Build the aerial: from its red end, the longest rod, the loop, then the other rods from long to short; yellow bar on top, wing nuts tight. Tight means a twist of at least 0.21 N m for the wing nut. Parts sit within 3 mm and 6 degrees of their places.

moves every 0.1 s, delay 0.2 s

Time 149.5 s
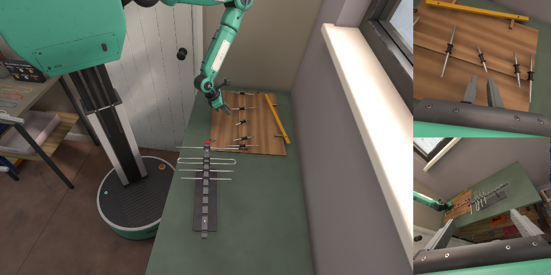C548 R387609343587547514492541409110e281635387 L535699470559581503506500400020e536582513

L515520543
L512519536
L507514524
L503508514
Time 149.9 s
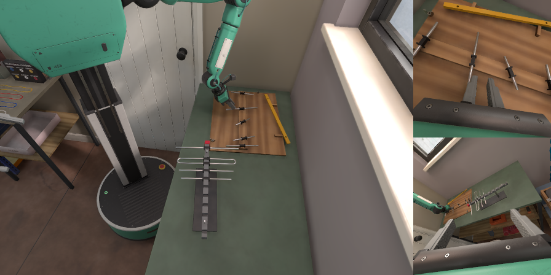C548 R387609343587547514492541409110e281635387 L543708490559581504508499400020e535579516

L501503507
hold
hold
hold
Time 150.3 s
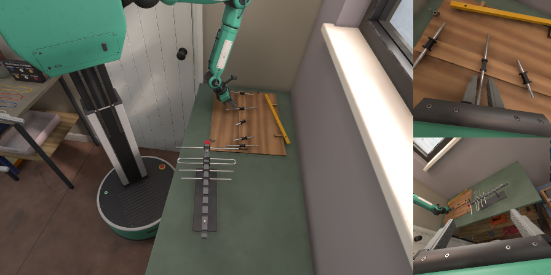C548 R387609343587547514492541409110e281635387 L545712495559581504508499400020e535580516

hold
hold
L498500499
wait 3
L502502501
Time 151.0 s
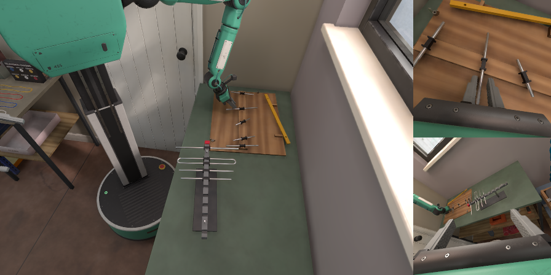C548 R387609343587547514492541409110e281635387 L544712495559581504508500400020e535581516

L505506501
L506510501
L506513501
L505512501
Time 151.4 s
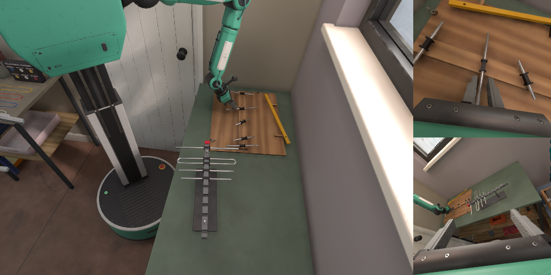C548 R387609343587547514492541409110e281635387 L546714495559581504508500400020e534582516

L503509501
L501504501
hold
hold
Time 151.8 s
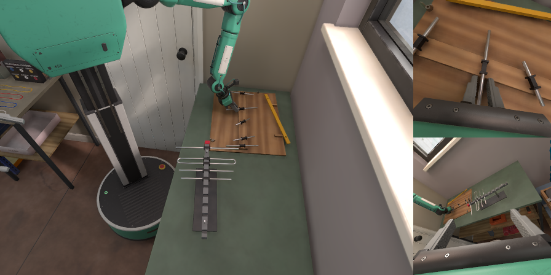C548 R387609343587547514492541409110e281635387 L548719495559581504508500400020e533586516

L499499500501500500480
hold
hold
L499499501
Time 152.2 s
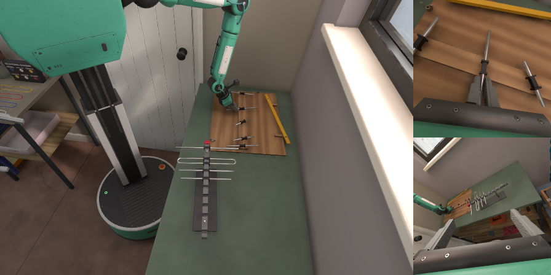C548 R387609343587547514492541409110e281635387 L548719495559581505508500400007e533586516

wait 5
L499493500
L499486499
L498475496
L495467490
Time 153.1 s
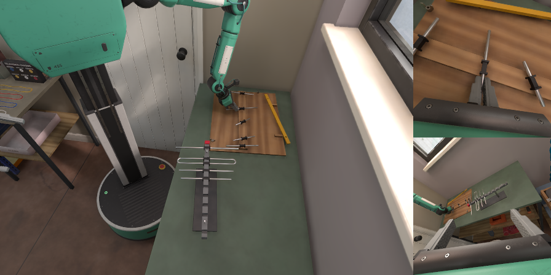C548 R387609343587547514492541409110e281635387 L548718495559581505508500400006e534586516

L490467477
L485472464499501499500
L483478456
L482483452500501500500
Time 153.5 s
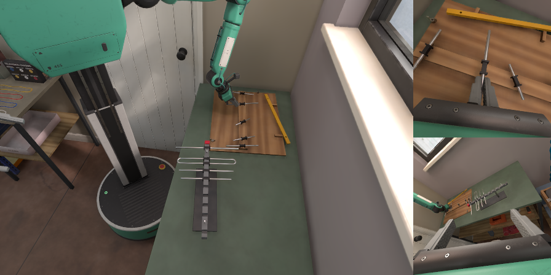C548 R387609343587547514492541409110e281635387 L546706490559581505508500400006e536576516

L481485451
L482485452500501500500
L481486453500502500500e501521488
L481485452
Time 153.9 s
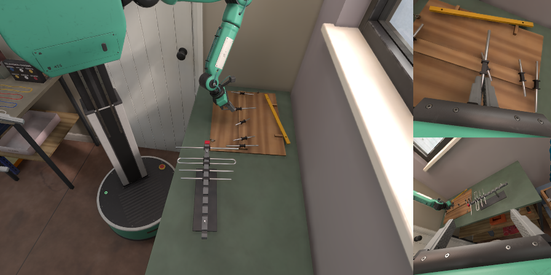C548 R387609343587547514492541409110e281635387 L538698469559581504507500400006e536579514

L482485452499501499500
L482486452500502499500
L481487451
L481489452499501500500
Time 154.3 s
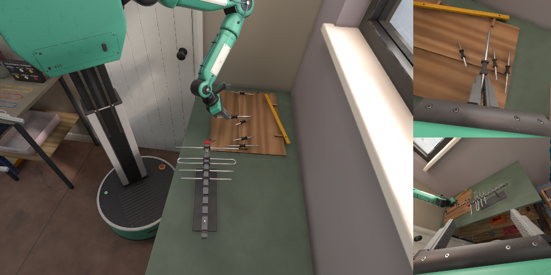C548 R387609343587547514492541409110e281635387 L530692448559581503505500400006e536590508

L481491451499501500500
L481493451500502500500
L481496451
L481498450499501500500
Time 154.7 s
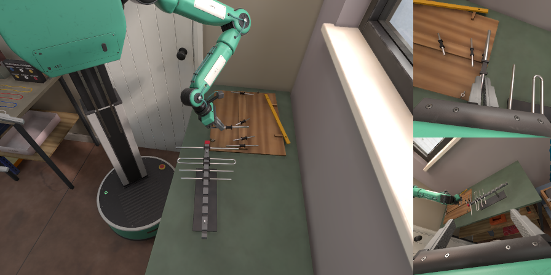C548 R387609343587547514492541409110e281635387 L522687426559581501502500400006e534605497

L481499450499502499500
L481499451e488526454
L481499451500501500500
L481499451500501500500
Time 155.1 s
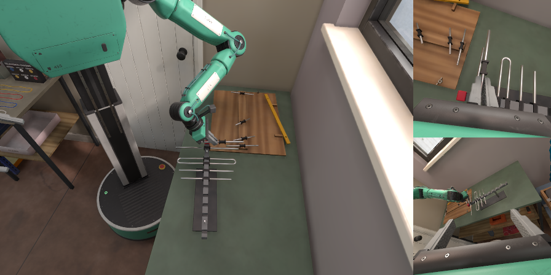C548 R387609343587547514492541409110e281635387 L513686404559580500500500400006e529620480

L481499451
L481499452499502500500
L482500453
L484502457
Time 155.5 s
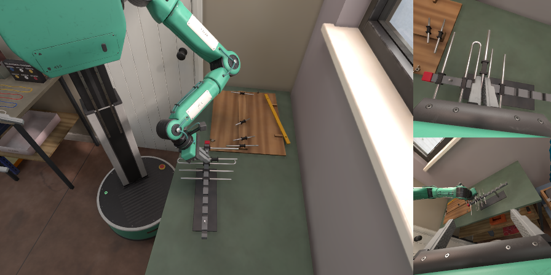C548 R387609343587547514492541409110e281635387 L504686382560580500499501400006e522629459

L488508469
L492515482
L497516493
L499513499
